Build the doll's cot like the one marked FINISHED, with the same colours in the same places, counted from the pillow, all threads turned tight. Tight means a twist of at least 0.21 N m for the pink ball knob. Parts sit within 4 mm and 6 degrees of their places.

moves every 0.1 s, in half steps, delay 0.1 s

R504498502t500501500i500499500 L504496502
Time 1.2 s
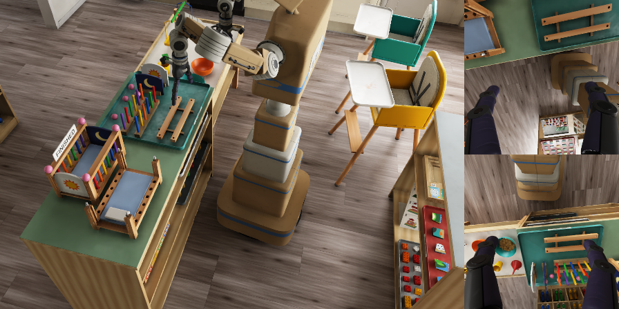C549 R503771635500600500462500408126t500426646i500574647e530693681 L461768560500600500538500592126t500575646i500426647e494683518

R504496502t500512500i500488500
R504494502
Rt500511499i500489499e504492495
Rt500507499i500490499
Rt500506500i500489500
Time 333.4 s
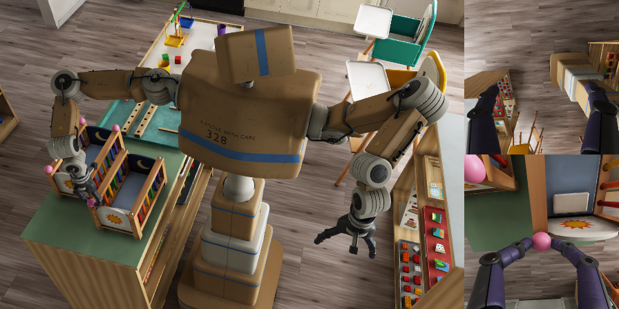C549 R382815457500600500593500464024t500479645i500520646e378715501 L587748378500600500404500528126t500575646i500426647e615652422

R504502502500576500500i500469485
R503502504500604500500
R504504502500622500500
R504504502500626500500e498498490
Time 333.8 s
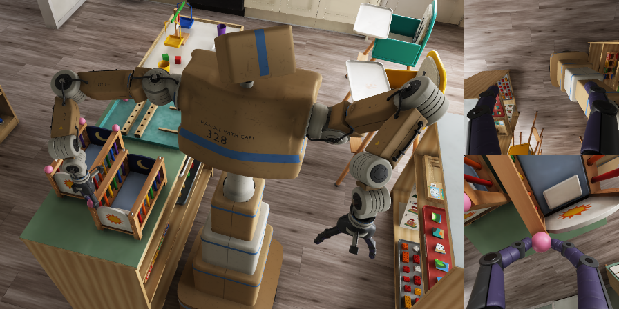C549 R382815457500600500566500425024t500479645i500519646e378716501 L587748378500600500404500528126t500575646i500426647e615652422

R503502504498628499500
R501502503498628499500
R503504504500620500500
R504504502500602500500
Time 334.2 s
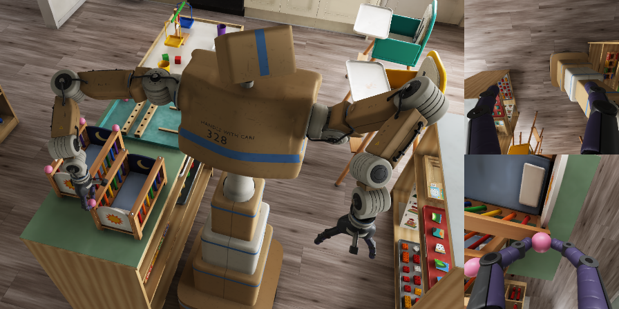C549 R381815457500600500483500401024t500479645i500520646e378715501 L587748378500600500404500528126t500575646i500426647e615652422

R504502502500574500500
R503502504498538499500
hold
R504504502500504500500
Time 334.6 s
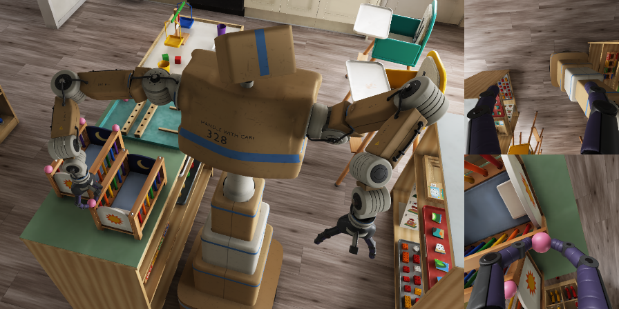C549 R381815457500600500436500423024t500479645i500520646e378715501 L587748378500600500404500528126t500575646i500426647e615652422

hold
hold
R502500501500496500500t500512496i500482494
R504500502500490500500t500501500i500498500
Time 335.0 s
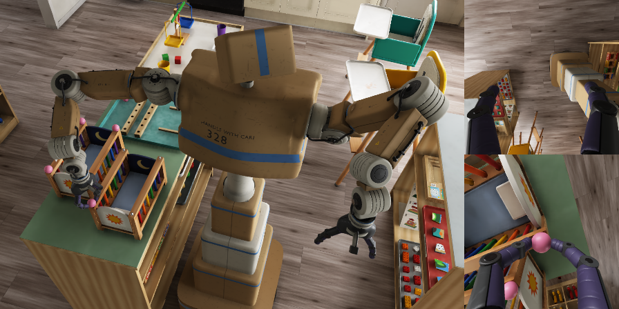C549 R381815457500600500435500424024t500479645i500520646e378715501 L587748378500600500404500528126t500575646i500426647e615652422

R504500502t500498500i500502500
Rt500496500i500504500
Rt500496500
R501498503i500502500
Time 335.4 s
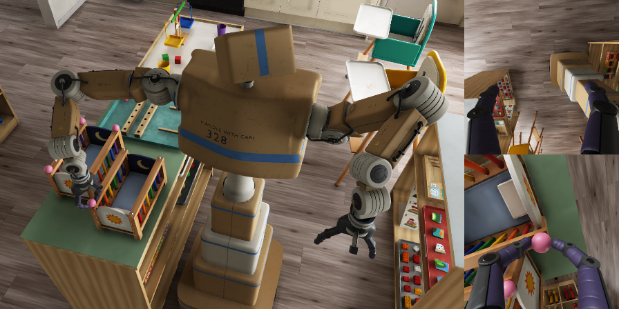C549 R382815456500600500439500421029t500477646i500522646e378716501 L587748378500600500404500528126t500575646i500426647e615653422

Ri500502500
Rt500499500i500502500
R502494501t500495500i500506500
R502478501
R501458503500498500500t500498500i500503500
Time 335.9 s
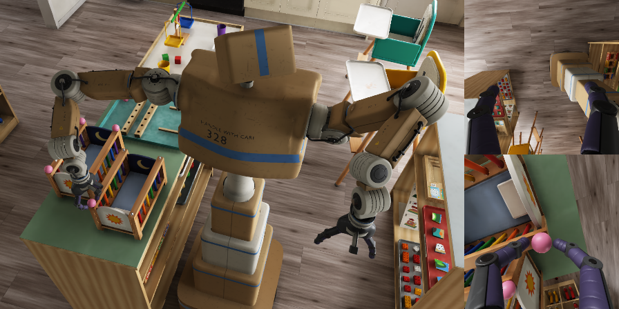C549 R381815457500600500439500421037t500473646i500526646e378715501 L587748378500600500404500528126t500575646i500426647e615652422

R500444509500490500500
R497440521500478500500
R485452541500452500500
R475470561500426500500
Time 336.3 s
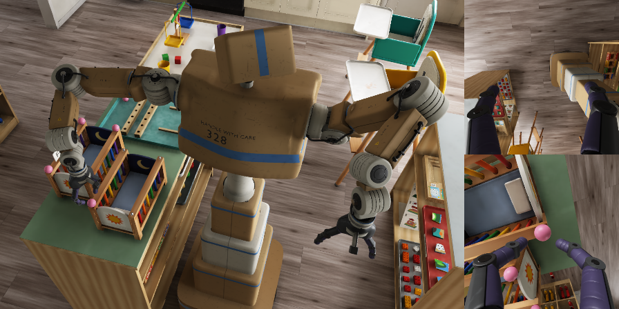C549 R381805458500600500445500417042t500471646i500529646e378712506 L587748378500600500404500528126t500575646i500426647e615652422

R471484575502410501500
R470490577502408501500
R469490574500408500500e518488560
R468490576500406500500e524490558
